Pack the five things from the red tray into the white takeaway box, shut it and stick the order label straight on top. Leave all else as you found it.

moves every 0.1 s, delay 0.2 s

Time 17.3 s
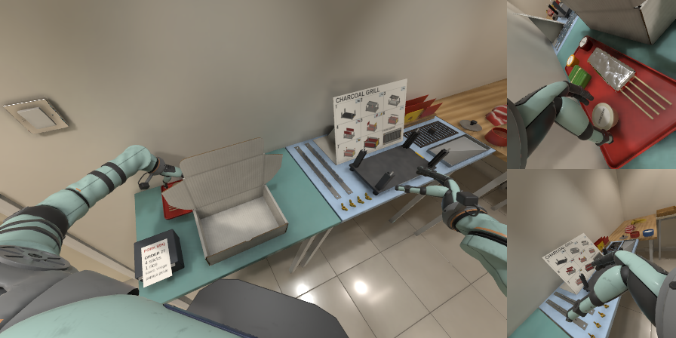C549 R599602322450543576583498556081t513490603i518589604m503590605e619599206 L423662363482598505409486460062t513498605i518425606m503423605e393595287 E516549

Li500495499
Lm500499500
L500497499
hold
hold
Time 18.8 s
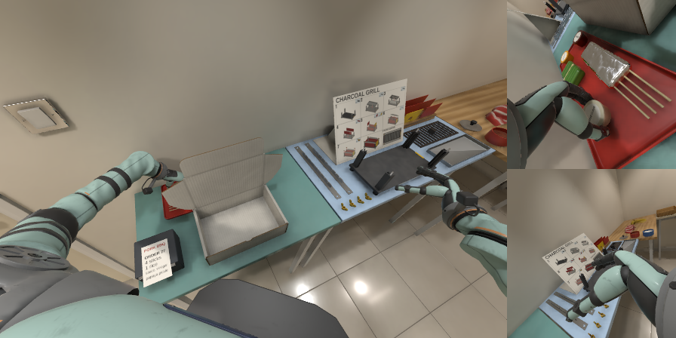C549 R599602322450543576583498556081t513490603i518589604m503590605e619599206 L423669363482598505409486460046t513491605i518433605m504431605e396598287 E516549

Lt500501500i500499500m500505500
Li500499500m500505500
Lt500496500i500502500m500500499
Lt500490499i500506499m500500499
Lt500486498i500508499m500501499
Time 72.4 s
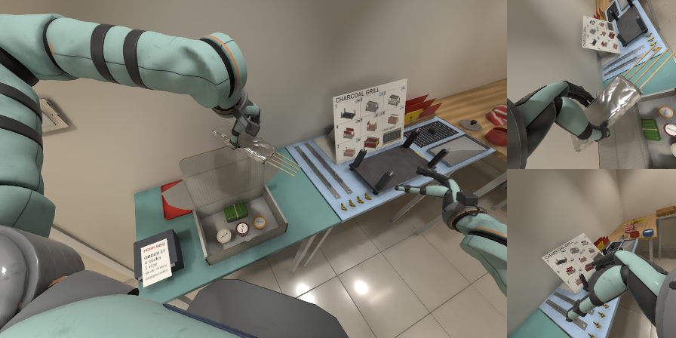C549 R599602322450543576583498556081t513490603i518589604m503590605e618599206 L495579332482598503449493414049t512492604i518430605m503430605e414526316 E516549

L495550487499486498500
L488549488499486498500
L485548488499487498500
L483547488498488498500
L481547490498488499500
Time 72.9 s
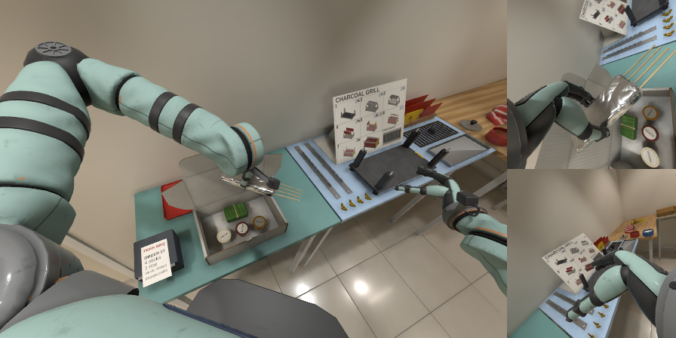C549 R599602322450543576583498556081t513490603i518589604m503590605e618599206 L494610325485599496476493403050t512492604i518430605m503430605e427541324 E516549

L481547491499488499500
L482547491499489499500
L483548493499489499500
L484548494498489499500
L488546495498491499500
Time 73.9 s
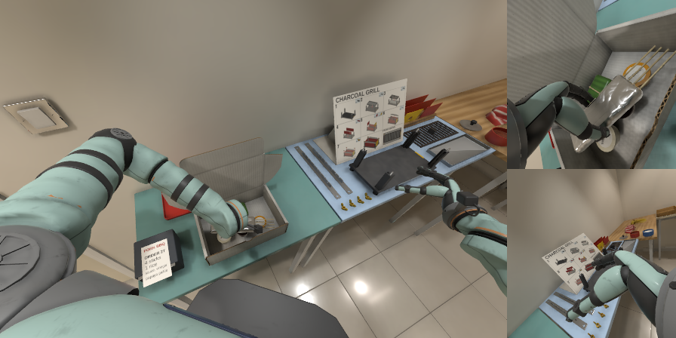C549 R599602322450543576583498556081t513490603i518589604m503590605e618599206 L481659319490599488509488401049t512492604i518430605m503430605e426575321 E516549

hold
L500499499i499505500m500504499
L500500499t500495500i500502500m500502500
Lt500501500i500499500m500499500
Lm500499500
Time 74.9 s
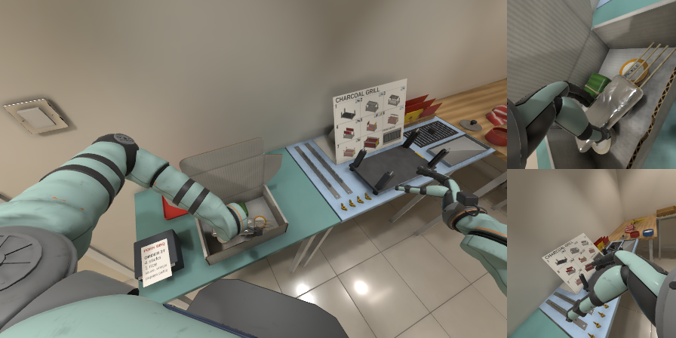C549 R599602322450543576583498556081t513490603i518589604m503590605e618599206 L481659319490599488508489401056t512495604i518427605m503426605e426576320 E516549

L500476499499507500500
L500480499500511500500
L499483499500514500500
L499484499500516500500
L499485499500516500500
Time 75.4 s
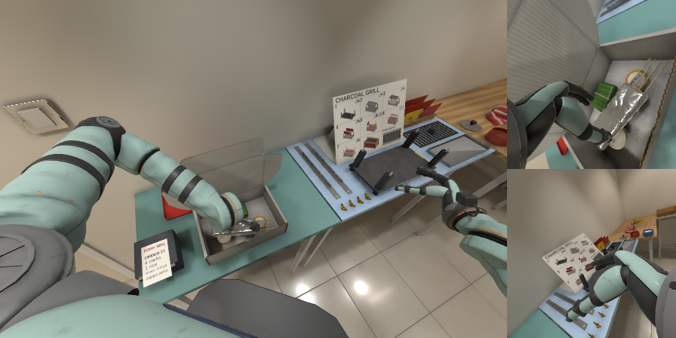C549 R599603322450543576583498556081t513490603i518589604m503590605e618599206 L482648319489599489495489401062t512498604i518423605m503424605e423568322 E516549

L499485499500516500500
L499485499500515500500
L500491499500509500500
L500497499
hold
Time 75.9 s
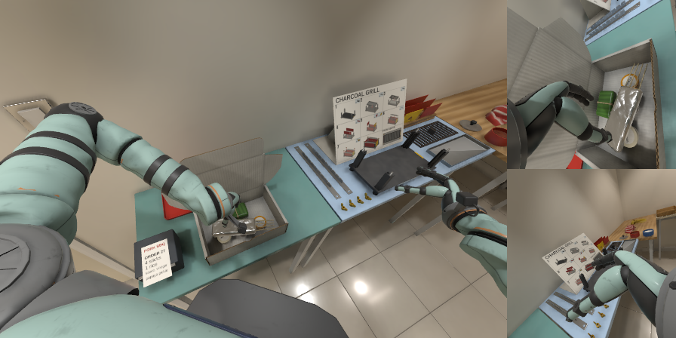C549 R599603322450543576583498556081t513490603i518589604m503590605e618599206 L482640319486599493466488407062t512498604i518423605m503424605e417560321 E516549

hold
B499499503
B496495512
B493490524
B489485536
B485480546
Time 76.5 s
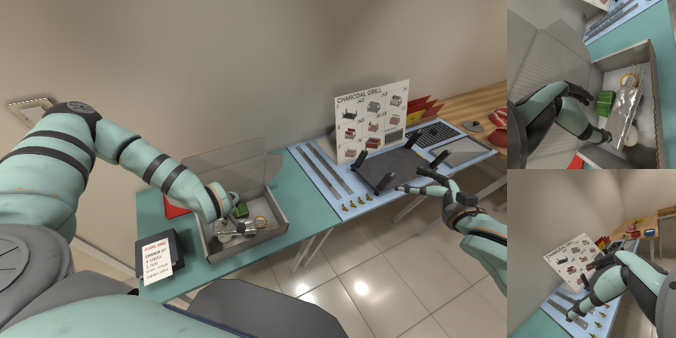C549 R599603322450543575583498556081t513490603i518589604m503590605e620599205 L482641318486599492466488407062t512498604i518423605m503424605e417560318 E516549

B483475556
B481472564
B479470569
B479468573
B479467574
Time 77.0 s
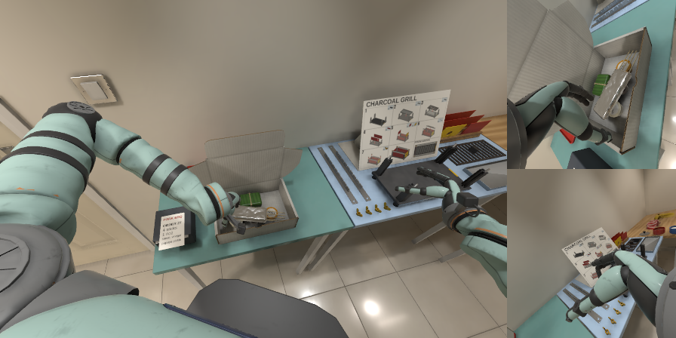C549 R599602322450543576583498556081t513490603i518589604m503590605e619599205 L482640319486599493466488407062t512498604i518423605m503424605e417560321 E516549

B478468573
B479470571
B481472566
B483475558
B485478549
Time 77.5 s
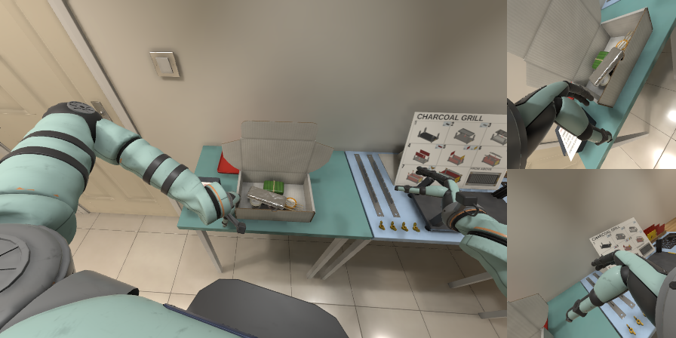C549 R599603323450543576583498556081t513490603i518589604m503590605e620599208 L482640319486599493466488407062t512498604i518423605m503424605e415560318 E516549

B488483539
B492489527
B495494515
hold
hold
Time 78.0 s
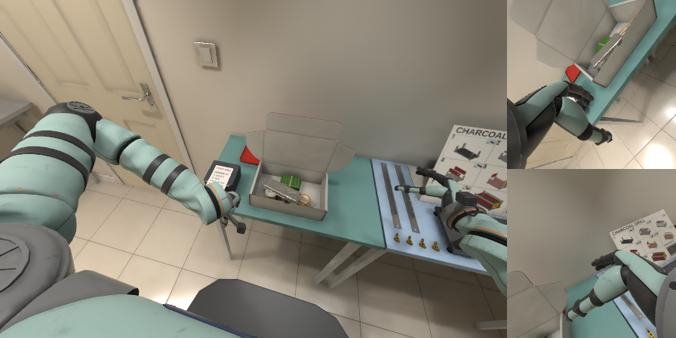C549 R599603323450543576583498556081t513490603i518589604m503590605e617599207 L481640319486599493466489407062t512498604i518423605m503424605e415560322 E516549

hold
hold
hold
hold
hold
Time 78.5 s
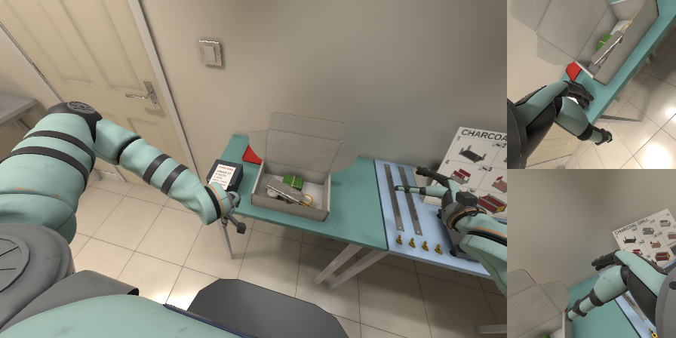C549 R599603322450543575583498556081t513490603i518589604m503590605e619599205 L482640319486599493466488407062t512498604i518423605m503424605e417560320 E516549

hold
hold
hold
R499503499e492514500 L499503499e493515496
R499511499e484532501 L500511499e486535491
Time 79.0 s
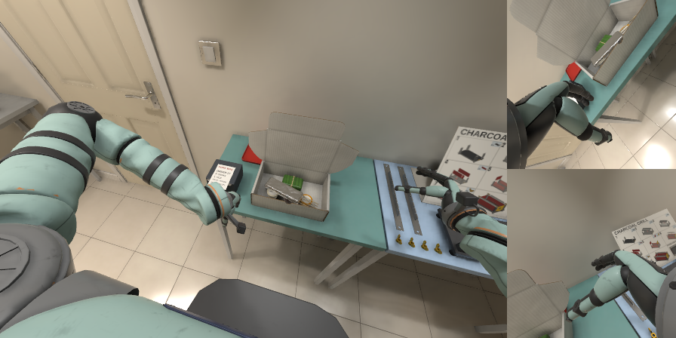C549 R599603322450543576583498556081t513490603i518589604m503590605e618599206 L482640319486599493466488407062t512498604i518423605m503424605e417560321 E516549

R499518499e481541502 L499519499e485547489
R499523499e481542503 L498523499e486550488
R499522500e484538503 L499522500e489546489
R500519500e487534503 L500520500e491542490
R500518499e488532503 L500518499e492540490
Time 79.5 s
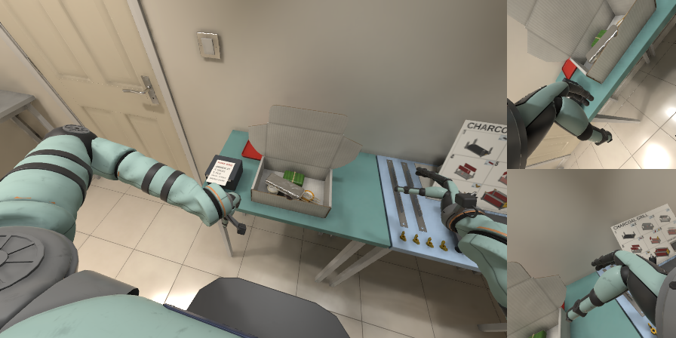C549 R599604321450543575583498556081t513490603i518589604m503590605e609611205 L481642317486599492466488407062t512498604i518423605m503424605e409575314 E516549

R499515498e489530504 L499515499e493539490
R499507498e492527506 L499509499e493536490
Re493516505 Le495524491
hold
hold
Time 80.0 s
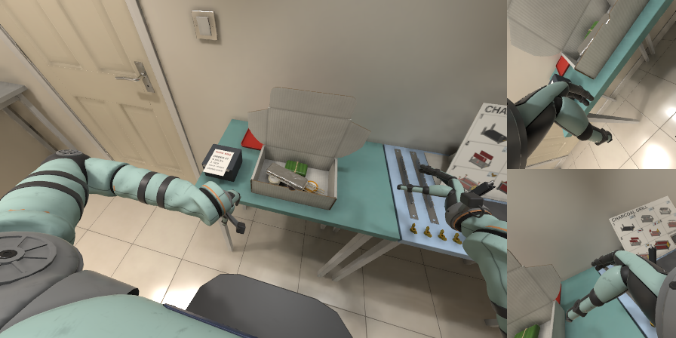C551 R598602318450543575583498556081t513490603i518589604m503590605e603613204 L480639315486599492466488407062t512498604i518423605m503424605e405582307 E516549

L500500498
hold
R500497501499501500500t500504501i500496501m500496500 L503494504501500499500t500495500i500506500m500504500
R498491505497503500500t500510501i500490501m500490500 L511482516505502497500t500489500i500511500m500510500
R497486509495504500500t500511501i500488501m500488500 L519472526507503496500t500488500i500513500m500512500
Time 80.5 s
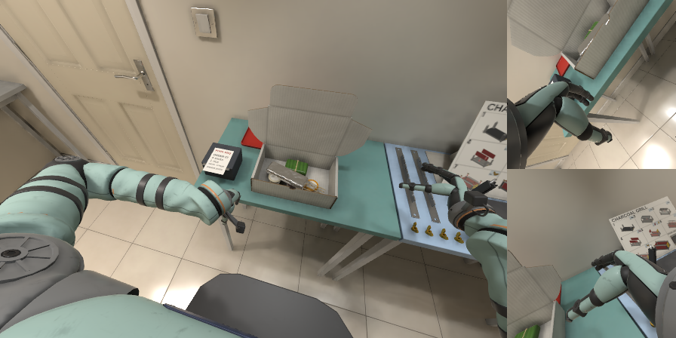C551 R598601318450543576583498556081t513490603i518589604m503590605e602614205 L480639315486599493466488407062t512498604i518423605m503424605e405583306 E516549

R497485510494504500500t500513500i500488500m500488500 L522469530508503495500t500499500i500501500m500501500
R495486510494504499500t500511500i500489500m500488500 L521468530509503494500t501495500i500503500m500501500
R490489511495504499500t500511500i500489500m500488500 L521467528509504494500t500498500i500503500m500504500
R487491513496503500500i500490500m500488500 L520467527509504494500t500496500i500505500m500505500
R486492514496502500500t500510499i500496499m500498499 L519466527509503494500t500499500i500501500m500502500
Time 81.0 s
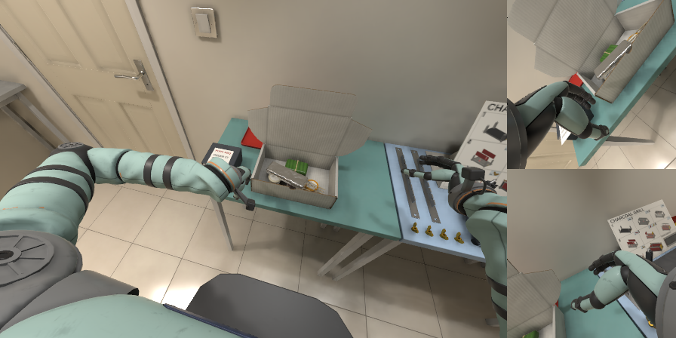C551 R597595323456550574587503550057t513505605i518573606m503574605e604614216 L490625329494600506462503408045t512490605i518432605m503431605e409578311 E516549

R487495514497502500500t499500500i500499500m500499500 L519465526509503494500t500495500i500503500m500501500
R488501515t500503500i500498500m500498500 L519464525510504494500t500499500i500501500m500501500
R488505515t501511498i500491499m500495499 L518463524510504493500t500499500e507486507
R488507515t500501500i500499500m500499500 L517462523510503493500t500499500m500501500
R490507515t500505500i500496500m500498500 L517462523510503493500t500499500
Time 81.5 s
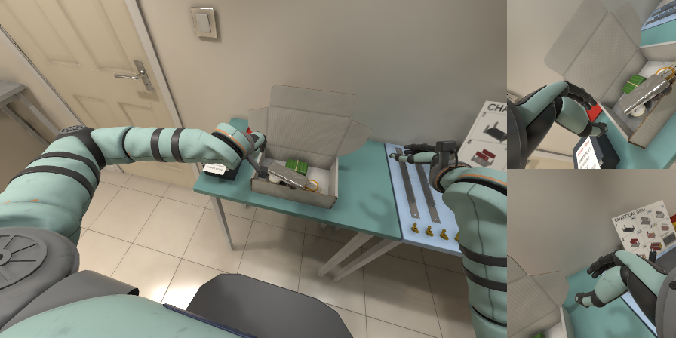C551 R590594332459554573589506546039t513514604i518564605m504565605e599614232 L503604346507597524456525414035t513485605i518438605m503436605e415570316 E516549

R496509515501499500500t500497501i500503501m500500501 L517463524510504493500
R501510515503498500500 L517463524510504493500
R502511515503497501500i500502500 L518463523510504493500
R504510515504496501500 L519465524511504492500
R507507514505496500500 L519471527511504492500e512496505
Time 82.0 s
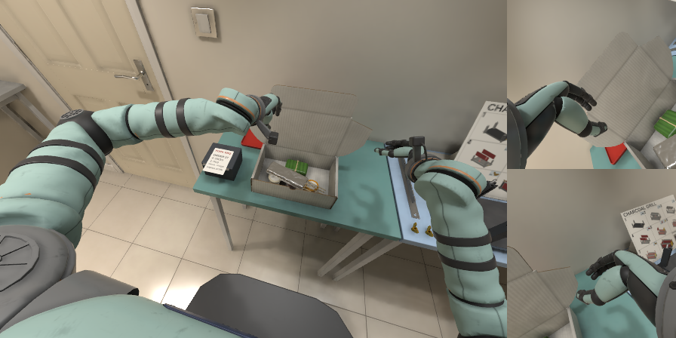C551 R587599341458553574588505547032t513518604i518562606m504563605e597614235 L513586359520590539455544422034t513484605i518438605m503437605e419565319 E516549

R508506514505496500500e509494501 L518482530510503493500e513499504
R508506514506495501500 L513498530508502494500
R507504511505496501500 L508507524505502496500
R503501505503498500500 L502506512
R500498500
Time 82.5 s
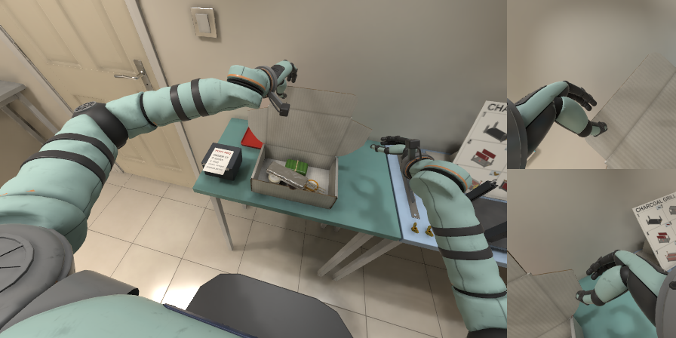C551 R590604350450545574583501556034t513517605i518562605m504563605e601611236 L523574377534578553457563435034t513484605i518438605m503437605e427565321 E516549

hold
L499499498
L500499499501500500500
L500500499t500498500i500501500m500502500
L499504500501500499500t500495500i500505500m500505500
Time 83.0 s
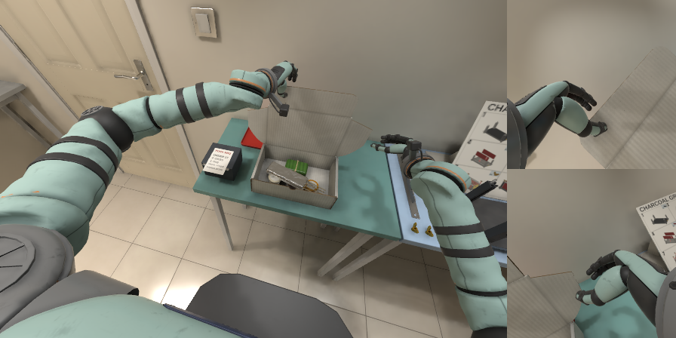C551 R591604351449544574583500556034t513517605i518562605m504563605e601611236 L524575379535577553458564436034t513484605i518438605m503437605e427566321 E516549

L499508500503499498500m500505500
L499507500505499496500t500495500i500505500m500505500
L499505499507500495500t500495500i500505500m500505500
L498503496509500494500t500495500i500505500m500505500
L497502494510500493500t500496500i500505500m500505500
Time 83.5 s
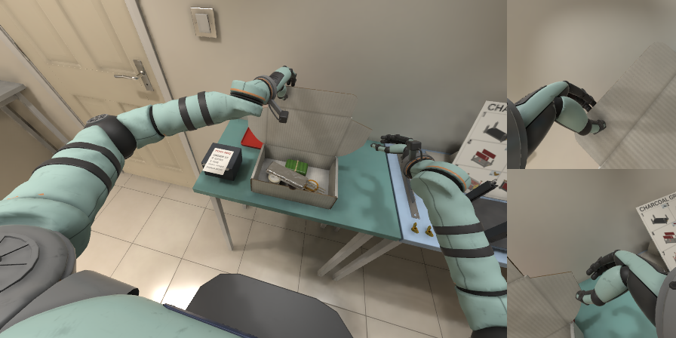C551 R591604351449544574583500556034t513517605i518562605m504563605e601611236 L524579380538572558461570440023t513479605i518443605m503443605e426573319 E516549

L497501492511500493500t500495500i500505500m500505500
L497500490512500493500t500495500i500501500m500505500
L497501489512500492500t500500499m500505500e498525487
L497502487512500492500m500506500
L496503486513500491500t500501499i500501499m500506499
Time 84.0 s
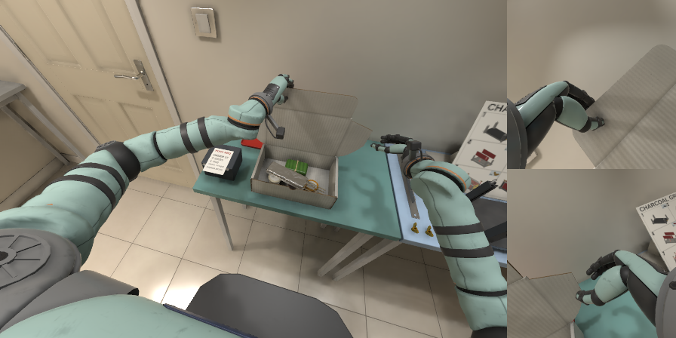C551 R591604351449544574583500556034t513517605i518562605m504563605e601611236 L523580377546553571471585455014t513474605i518446606m503450606e425586313 E516549

L496504485515500490500m500506499
L496506486515500490500t501493499i500507498m500501499
L496507488515500490500t502485496i499512497m500503498
L496509487514500491500t503479493i499516495m501506496
L496511485511500493500
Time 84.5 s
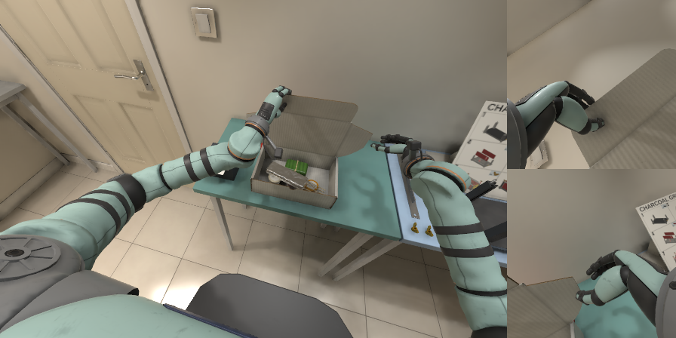C551 R591604351449544574583500556034t513517605i518562605m504563605e601611236 L521581370553528580485596476014t512476604i518445606m503454606e426600304 E516549

L496512486i499516495
L496513488499501501500t501487495i499515495m500508496
L497515490495501504500t500492497i499514495
L498518493493500505500m500509495e493502495
L498519495492500505500t499496499m501510495e494501496
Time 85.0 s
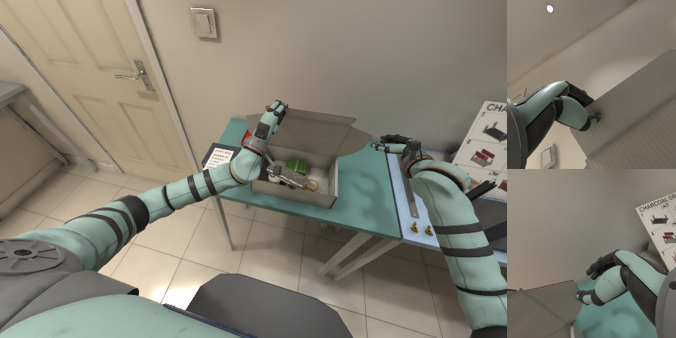C551 R591604352449544574583500556034t513517605i518562605m504563605e601611237 L519586363555512583493599490000t514464601i517449604m504454605e425608297 E516549

L499519497492500505500e495502496
L499513500494500503500i501507498e498501498
Lt500492497i501505499
Lt500490496i500503499
hold
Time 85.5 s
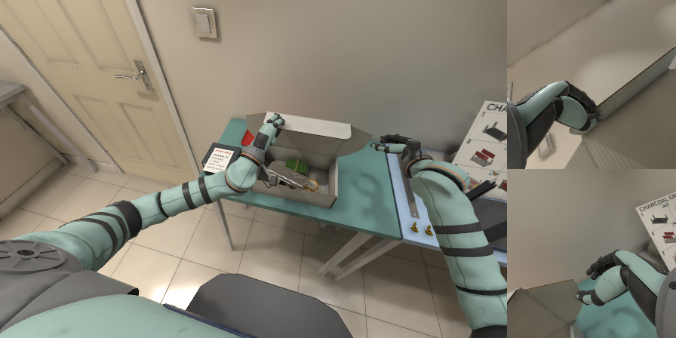C551 R591604352449544574583500556034t513517605i518562605m504563605e601611237 L519595360553527580485596478000t513467603i517455603m504454605e422609294 E516549

Lt500492497m500508496
L499504500497500502500t500497499i500501500m500504499
L499508501493500504500t500501500i501500500m501500500
L500512502491500505500t500501500i501499500m501499500
L501515503490500506500t500501500i500499500m500500499
L502516504489500507500t500501500i500499500m500501499
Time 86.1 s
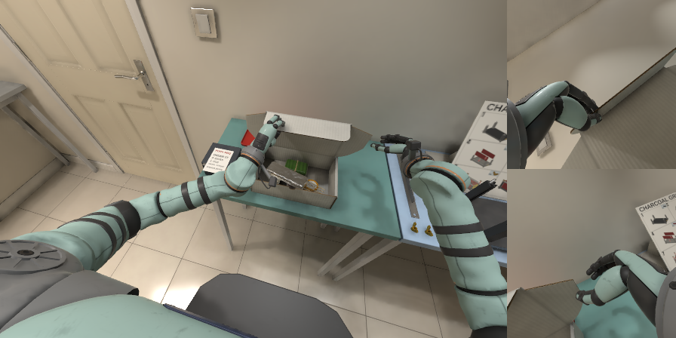C551 R591604351449544574583500556034t513517605i518562605m504563605e601611237 L518597360552533579482594472004t513469603i518453604m504451606e421608295 E516549

L503515505489500507500t500502500i500497500m500502498
L503515507490500506500t500510500i500488501m500497497
L503513507490500506500t500513500i500486501m500497496
L500501499492500505500t500510500i500490501m500495497
L496488489494500503500t500505500m500497498e492488508
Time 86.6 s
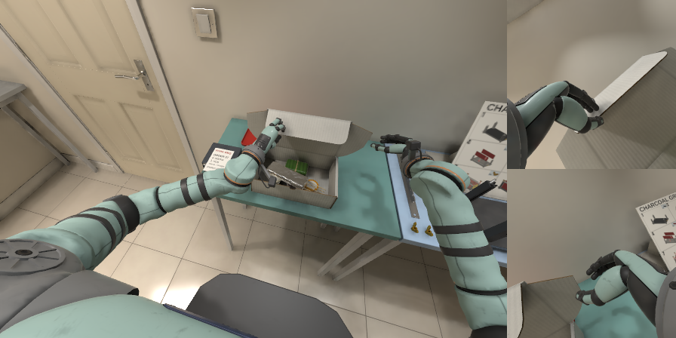C551 R591604352449544574583500556034t513517605i518562605m504563605e601611237 L519605363547552572472586457022t513477604i518445605m503440606e422605298 E516549

L496477486495500503500e492485511
L497470488495500504500m500501500e495482514
L497466489494500504500m500502501e497481515
L497466490494500503500m500502502e498481515
L488477491494500500500e492489505
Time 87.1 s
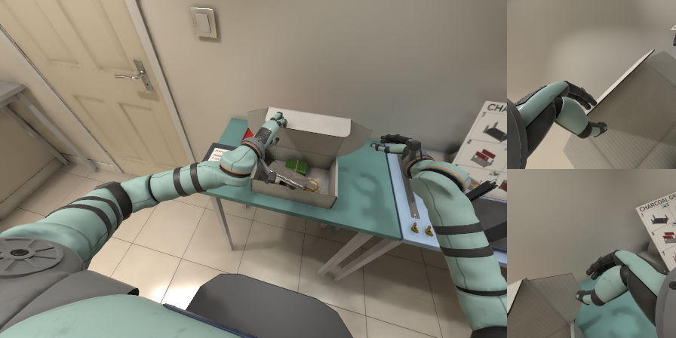C551 R591604351449544574583500556034t513517605i518562605m504563605e601611236 L518596357542563565466578447035t512484604i518437605m503435603e419597304 E516549

L478491492493498495500e483499492
L473499495492496490500e480505486
L474502499491495488500e482507484
L477505503490495488500
L478507507490495488500
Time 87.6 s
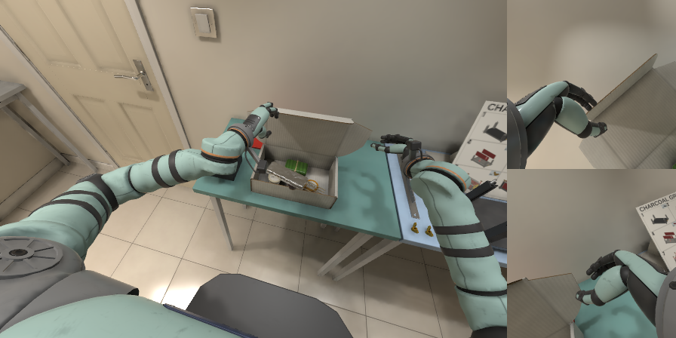C551 R591604351449544574583500556034t513517605i518562605m504563605e601611236 L508588353546568558474572436034t512484604i518438605m503437605e410596300 E516549

L480509510490494487500
R500499499 L482510511490494487500
L483509512490495488500
L484508514490495488500e494502493
L485508516490495487500
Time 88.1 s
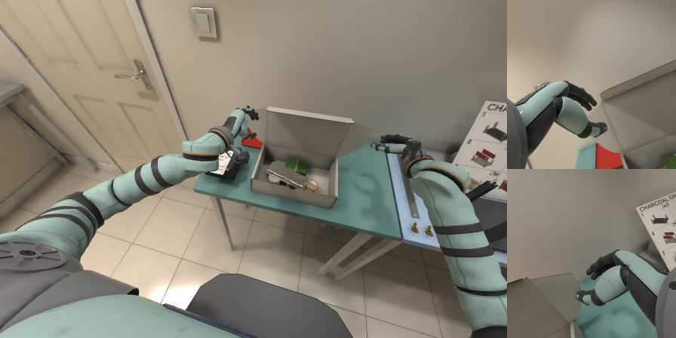C551 R591604351449544574583500556034t513517605i518562605m504563605e601611236 L497594358557566549498561421034t512484604i518438605m503437605e404600292 E516549

L487507518490494487500
L490506520490494488500
L491506520490495488500
L492506520490495488500
L492507520490495488500
